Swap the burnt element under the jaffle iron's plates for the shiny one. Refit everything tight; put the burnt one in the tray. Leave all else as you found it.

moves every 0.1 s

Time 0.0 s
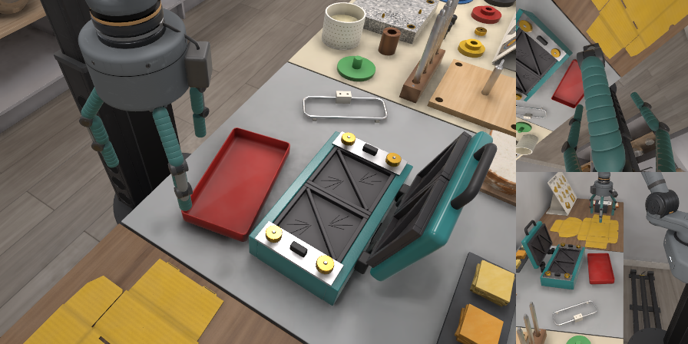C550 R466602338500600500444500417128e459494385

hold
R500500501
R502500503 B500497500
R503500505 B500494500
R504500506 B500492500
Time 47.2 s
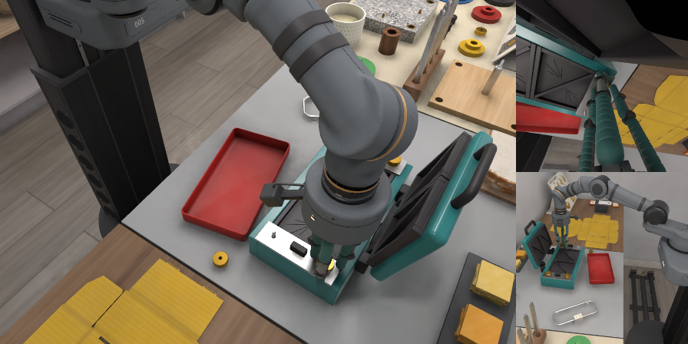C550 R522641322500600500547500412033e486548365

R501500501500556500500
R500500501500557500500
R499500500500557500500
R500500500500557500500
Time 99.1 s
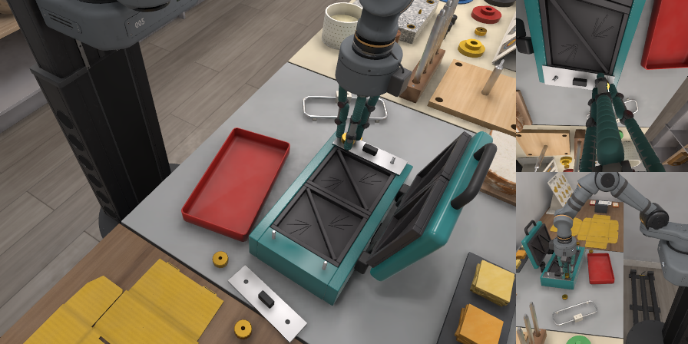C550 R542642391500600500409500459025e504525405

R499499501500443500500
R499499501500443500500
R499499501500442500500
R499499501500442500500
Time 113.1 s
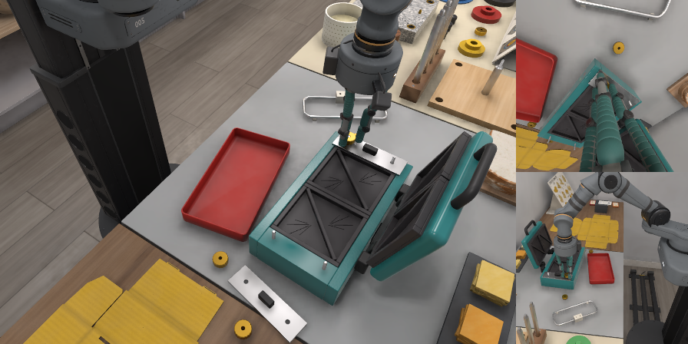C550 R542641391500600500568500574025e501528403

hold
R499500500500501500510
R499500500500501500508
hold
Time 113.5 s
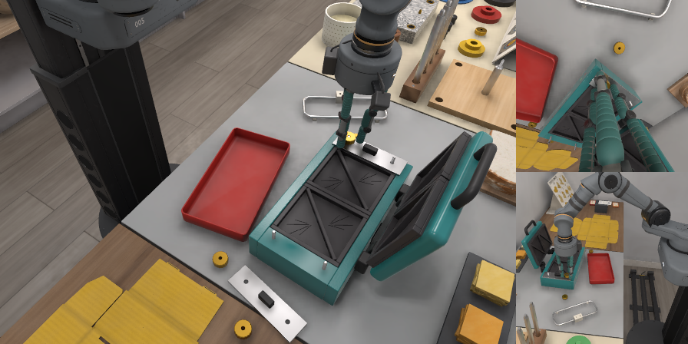C550 R542641391500600500568500573033e500527403

hold
R501500500500504500500
R501500500500524500500
R500500500500545500500e500500500
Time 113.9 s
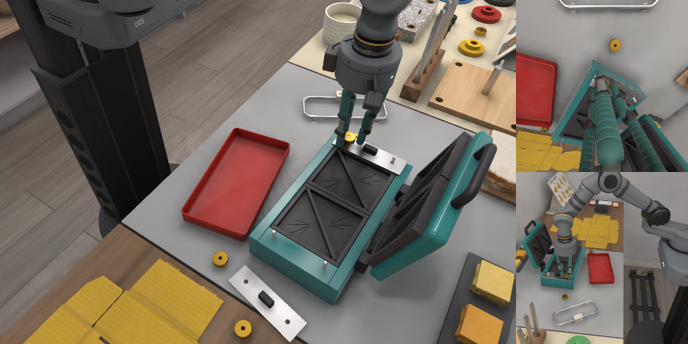C550 R542641391500600500584500554033e501527403

R500500500500555500500
R500500500500557500500
R500500500500558500500
R500500500500557500500
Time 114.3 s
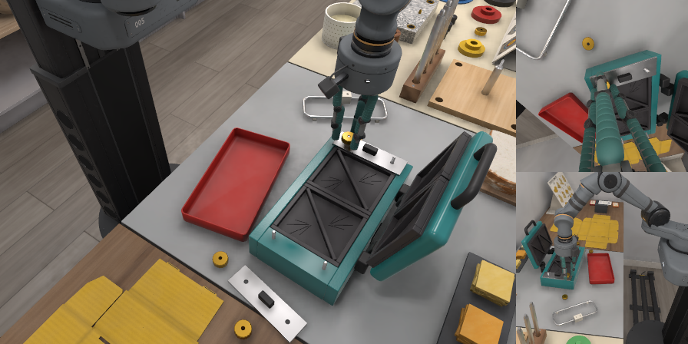C550 R542641391500600500596500472033e501527403

R500500500500557500500
R500500500500558500500
R500500500500557500500e501501500
R500500500500557501500
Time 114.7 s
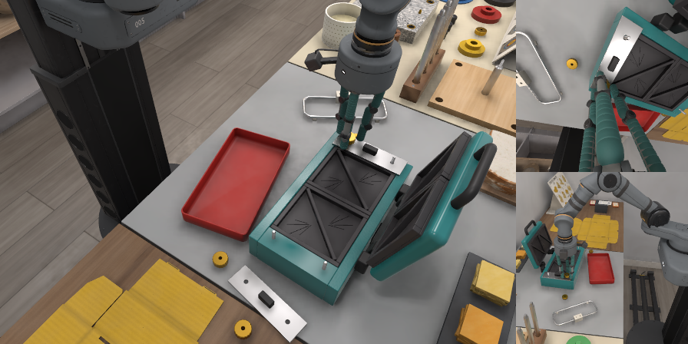C550 R542641391500600500542500409033e502526404

R500500499500557500500
R501500500500557500500
R500500500500558500500
R500500501500558500500
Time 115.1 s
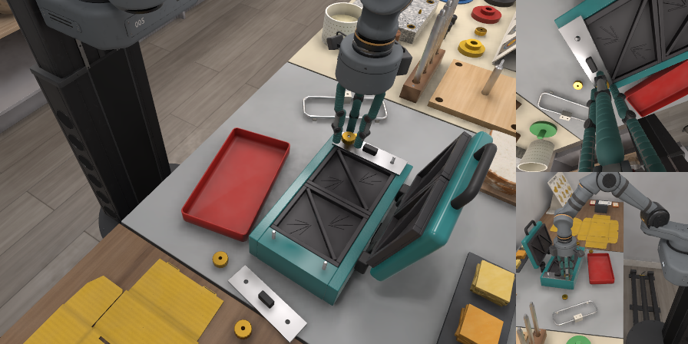C550 R542641391500600500458500409033e503526404

R500500500500557500500
R500500500500557500500
R500500500500557500500
R500500500500558500500
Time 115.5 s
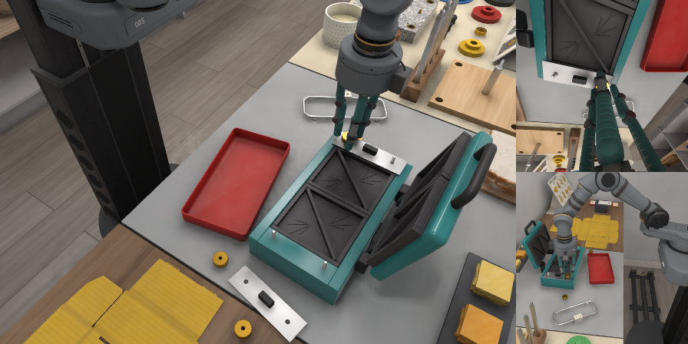C550 R542641391500600500404500473033e504525405

R500500500500557500500
R500500500500557500500
R500500500499557500500
R500500500499553500486e500500501
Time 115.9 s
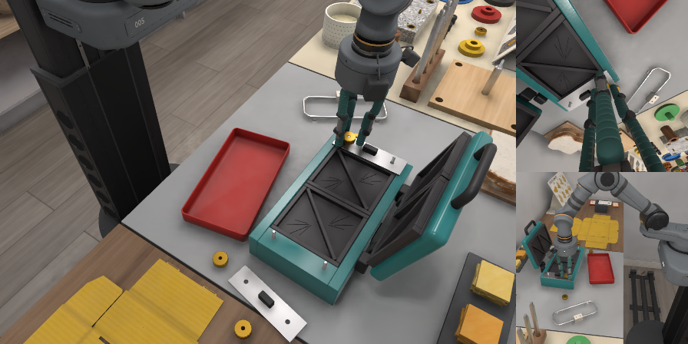C550 R542641392500600500416500555033e505524406

R500500500500534500500
hold
hold
R500500500
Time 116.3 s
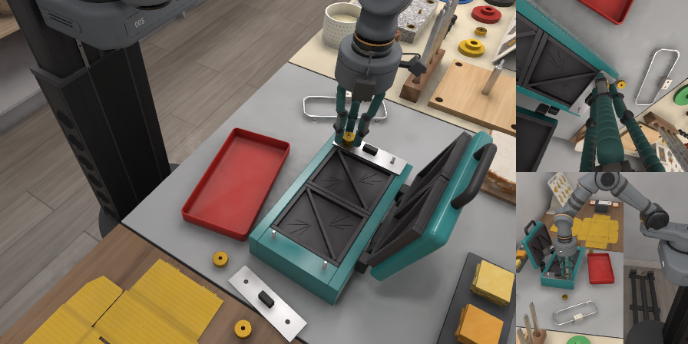C550 R542641391500600500429500570026e504524405

hold
R500500500500500500490
hold
R500500500500496500500
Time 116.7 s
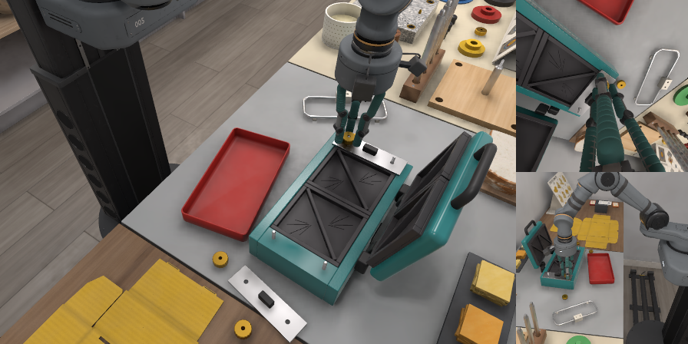C550 R542641391500600500428500570025e504524405

R500500500500476500500
R500500500500455500500
R500500500500445500500
R500500500500443500500
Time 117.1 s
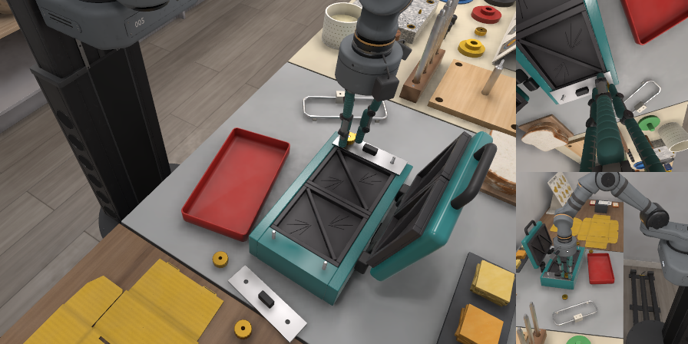C550 R542641391500600500401500511025e504525405

R500500501500443500500
R500500501500442500500
R500500501500443500500
R499500501500443500500
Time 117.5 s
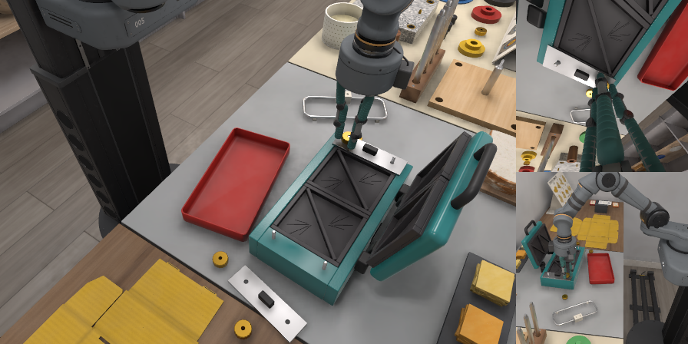C550 R542641391500600500427500432025e503526404

R499500501500443499500
R499500501500443500500
R499500501500442500500
R499500501500442500500
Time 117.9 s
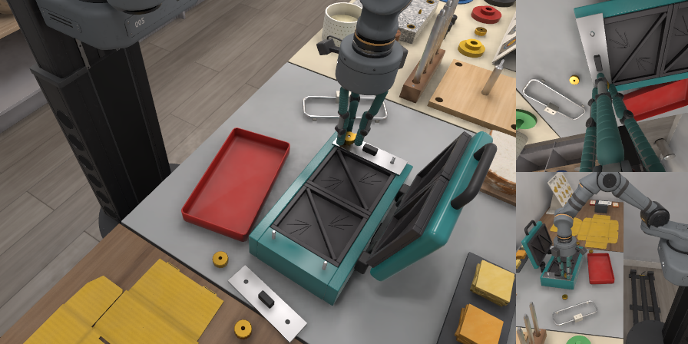C550 R543641391500600500505500400025e502526404

R499500501500443500500
R499500501500443500500
R499500501500443500500
R499500501500443500500
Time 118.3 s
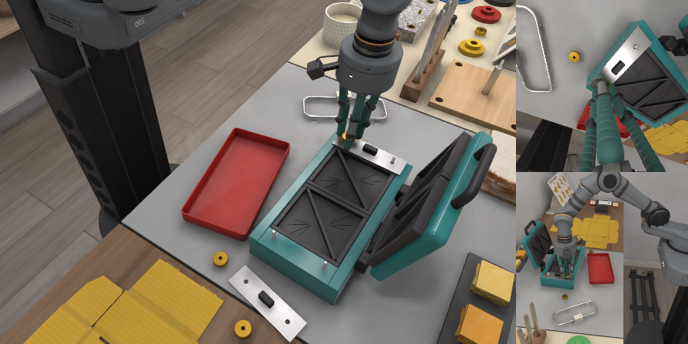C550 R543641391500600500579500438025e502527404

R499500500500443500500
R499500500500443500500
R499499500500442500500
R499499500500442500500
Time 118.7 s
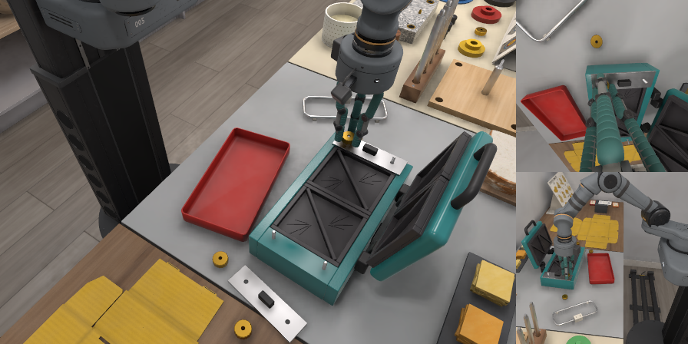C550 R542641391500600500598500520025e501527403

R499498500500443500500
R499497500500447500500
R499497500500466500500
R500499500
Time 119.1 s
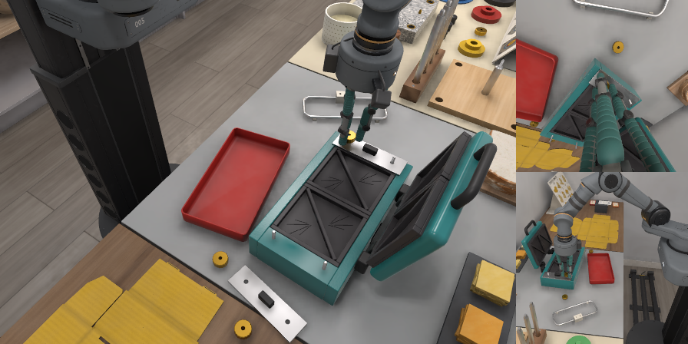C550 R542640391500600500568500573025e500527403

hold
R500500500500500500500
hold
R500498500
R500491500500501500500
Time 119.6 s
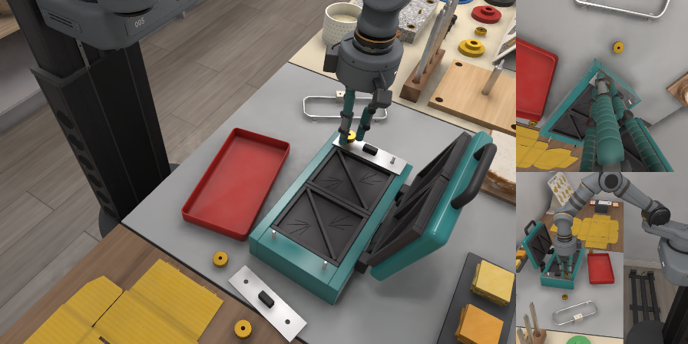C550 R542639391500600500568500573025e500527403

R498483501500503500500
R489483508500509500500
R478487515500515500500
R471492520500517500500
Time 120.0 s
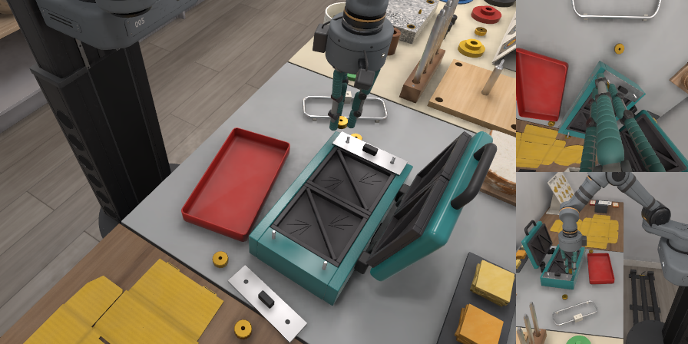C550 R536633396501600500579500561025e495520406

R466497523500517500500e478485510
R465500524501517501500e478488509
R464500524501517501500
R465500524501518501500
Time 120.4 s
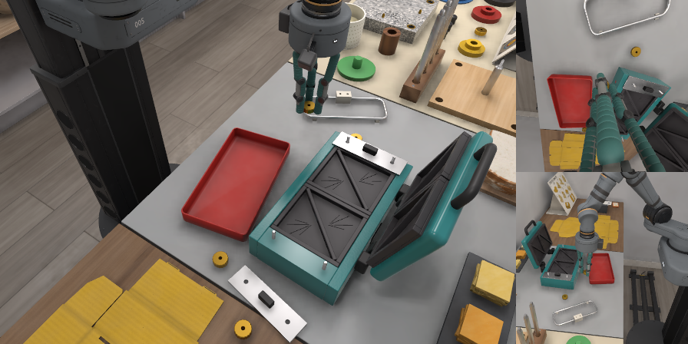C550 R521633407501600500592499539025e485514410

R465500525500518501500
R464500525501517501500
R465500524501517501500
R467503522501518501500
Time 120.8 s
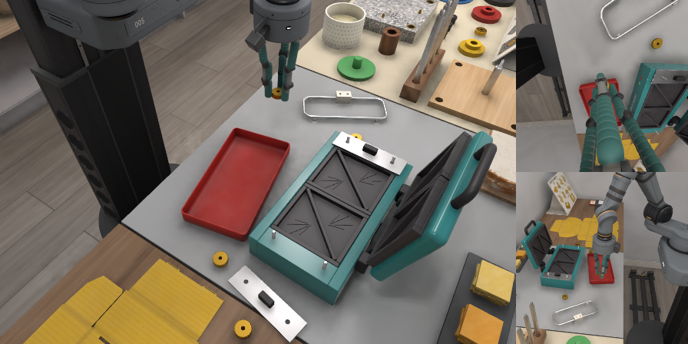C550 R506633417501600500599499514025e477508416

R471507520500517501500
R481519514500517501500e503509509
R490531507501517501500e514521504
R496538501501518500500e524528503
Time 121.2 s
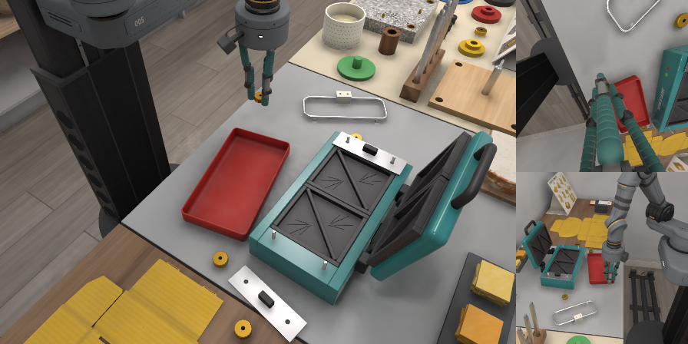C550 R499643423500600500599500488025e478512421

R500540499501517500500
R501534500500514500500
R501527500500510499500
R500519501500506499500
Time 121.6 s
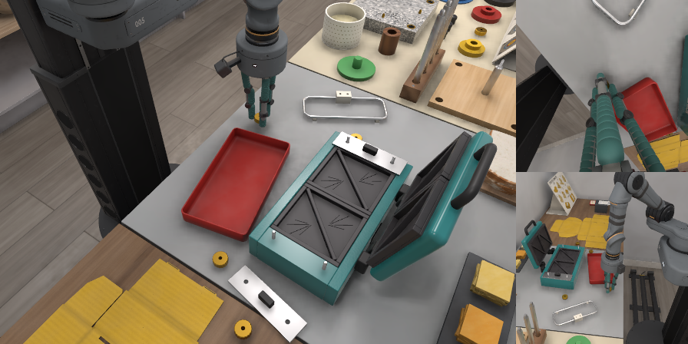C550 R499657423500600500595500469025e489524422

R499512500
R500505500
hold
hold
R500500500500500500511
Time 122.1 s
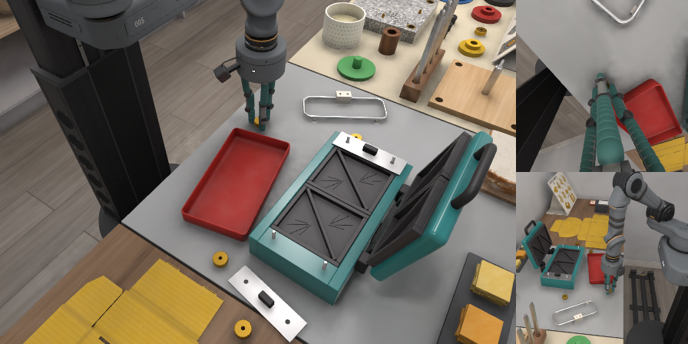C550 R499659423500600500595500469025e490527422

hold
hold
hold
R500499500
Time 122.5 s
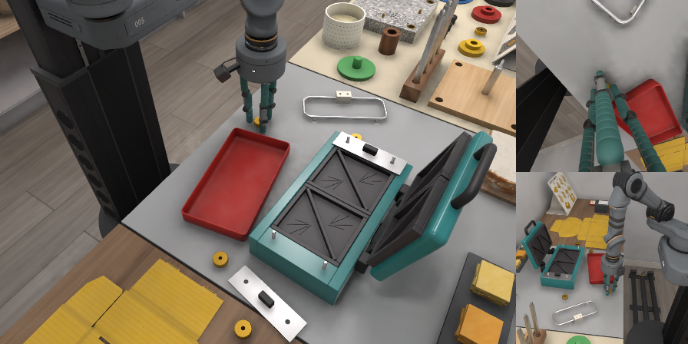C550 R499659423500600500595500469037e490527422

R500491500500501500500
R500480500500503500500
R500467500500510500500
R501458499500517500500
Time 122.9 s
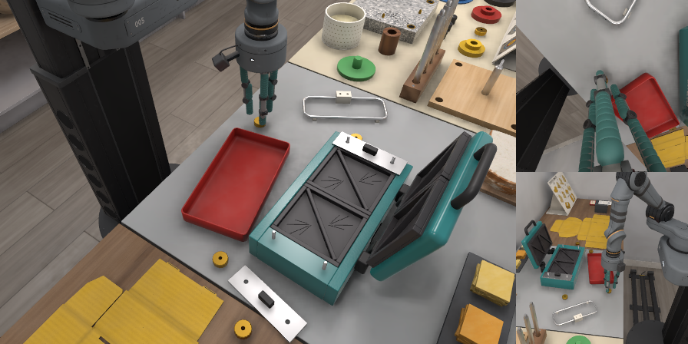C550 R499650423500600500592500462036e485519421

R506454496500523501500
R512458491500525501500
R526474483500525501500e480498484
R538491474500524500497e501513482
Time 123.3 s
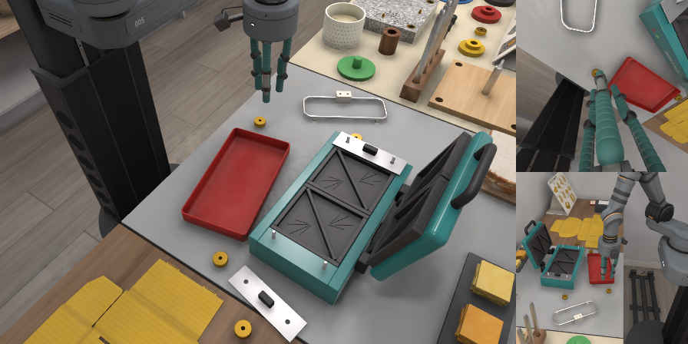C550 R505634419500600500574500432036e474510417

R542499469500523500500e521516483
R546502470500523499496e525515484
R546501470499523499500e524517485
R543500469499523499500e527516486
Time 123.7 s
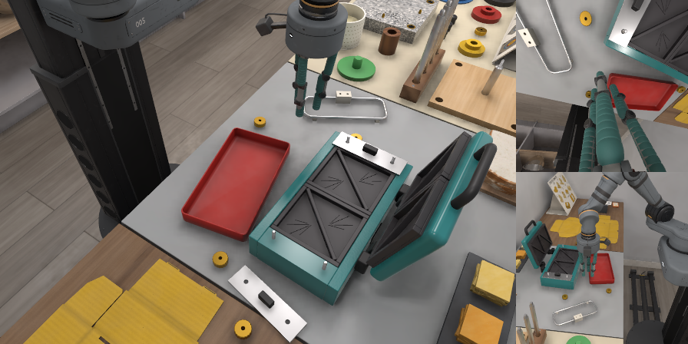C550 R524634405499600501546501411032e484517409

R543500469499523499500e526519486
R545501470499523499500e526520487
R545501470499522499500e528521488
R543501471499522499500e528523489
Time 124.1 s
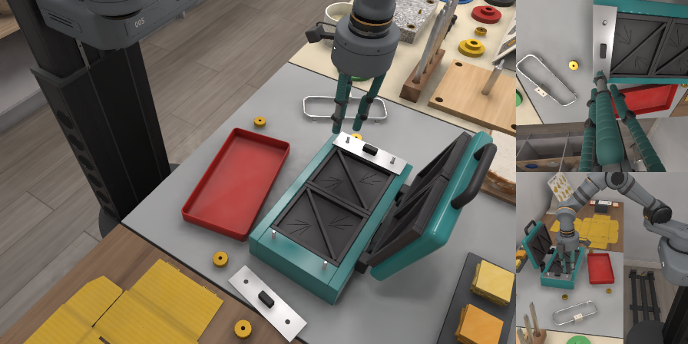C550 R542634392499600501513501401032e496526403

R535503476499519499500e523522491
R526505482499515499500e517520493
R514504490499509499500
hold
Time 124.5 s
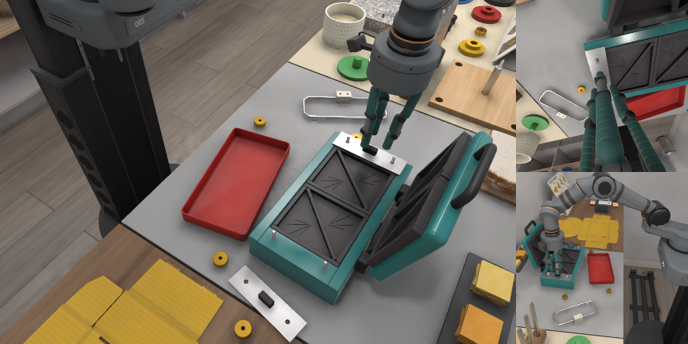C550 R553635383499600500490500401032e504534400

hold
hold
R501507500
R501515500
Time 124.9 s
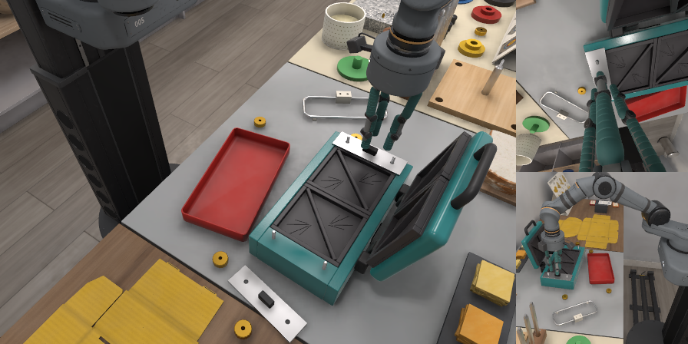C550 R553636383500600500490500401032e504535400

R500517500
R500514500
R500507500
R500502500
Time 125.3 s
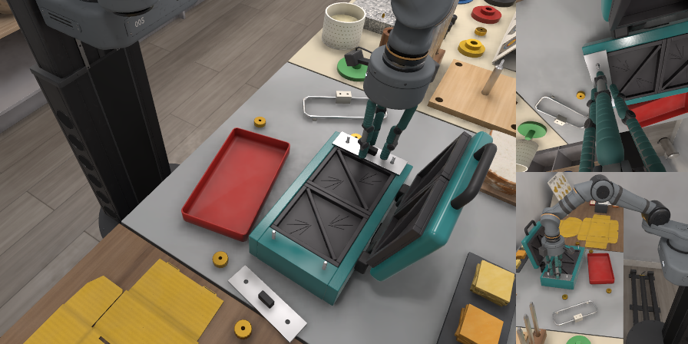C550 R553642383500600500490500401032e506538399

hold
R500500500500500500476
hold
hold
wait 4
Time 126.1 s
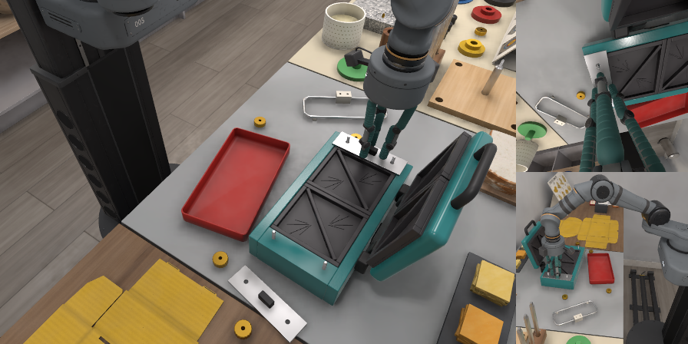C550 R553642383500600500490500401024e506538399

hold
hold
hold
hold
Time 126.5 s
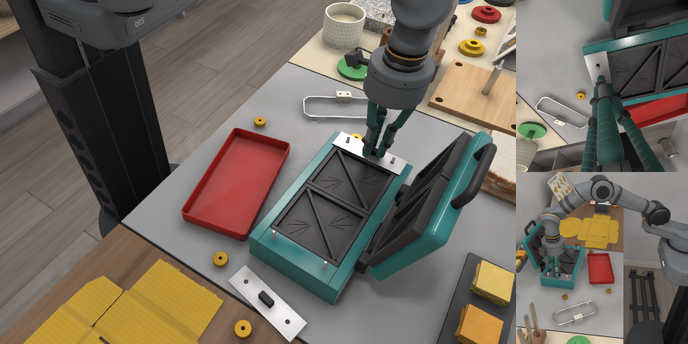C550 R553642383500600500490500401015e506538399

hold
hold
hold
R500491500
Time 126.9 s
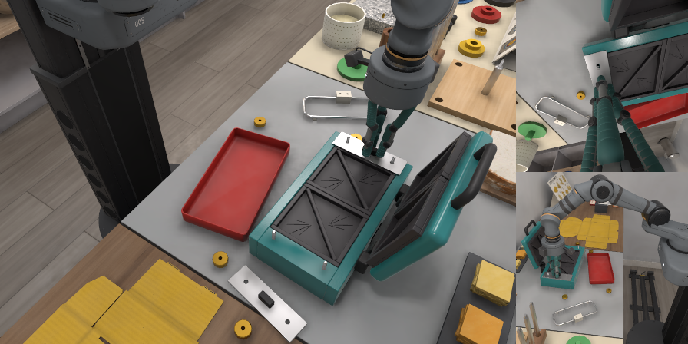C550 R553642383500600500490500401015e506538399

R499482501
R497477503500501500500
R494477508500504500500
R484485521500509501500
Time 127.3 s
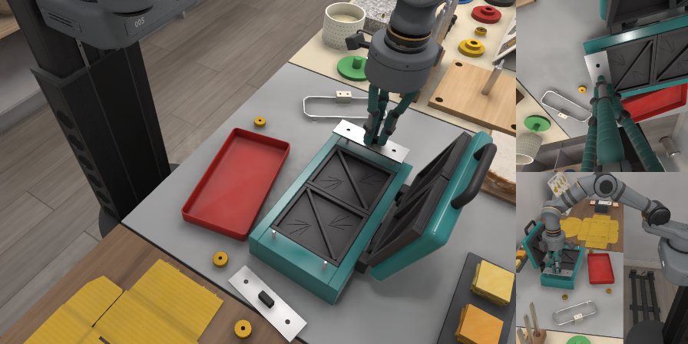C550 R552633385500600500487500401015e502532401

R475494534500514501500
R470498540500517500500
R470499540501518500500
R470500540501519501500
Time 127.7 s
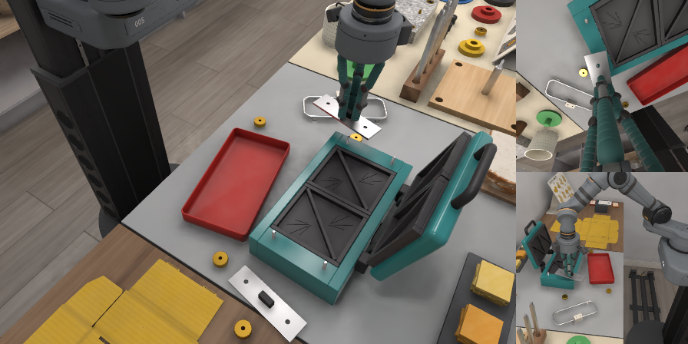C550 R541632401501600499464500407015e494522409

R470500540501518501500
R470500540501518501500
R470499540501518501500
R470499540501518501500
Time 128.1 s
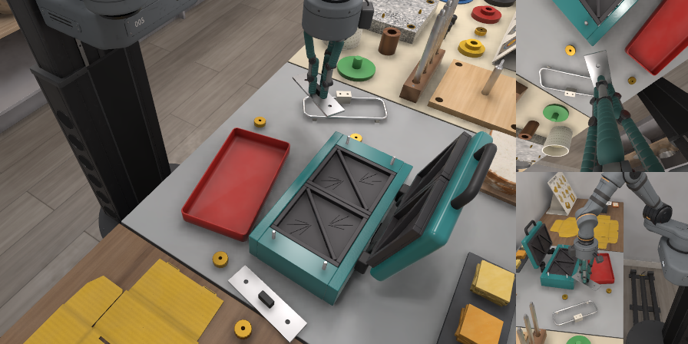C550 R528632419501600499441500420015e487515418

R470500540501518501500
R470501540500518501500e483494521
R472503538500517501500e487497521
R478516528501513501500
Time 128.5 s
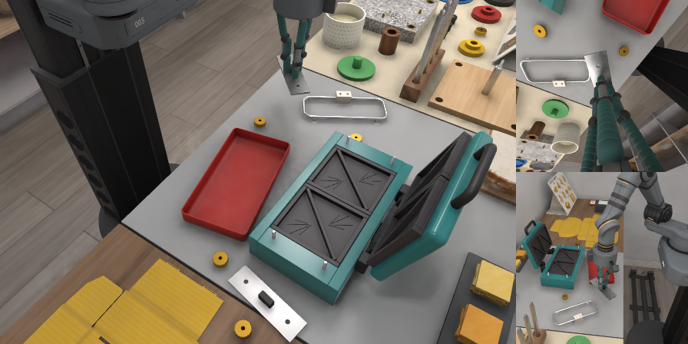C550 R516632436500600499422500438015e481512428

R488531516501508500500
R495540506
R499541501
R500535500
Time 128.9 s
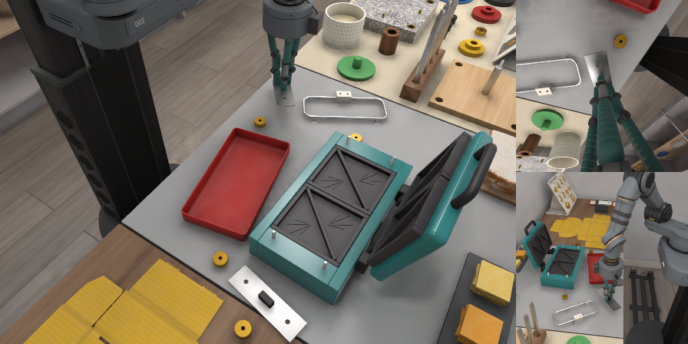C550 R512648441500600500417500444015e488521433

R500528500
R500520500
R500513500
hold
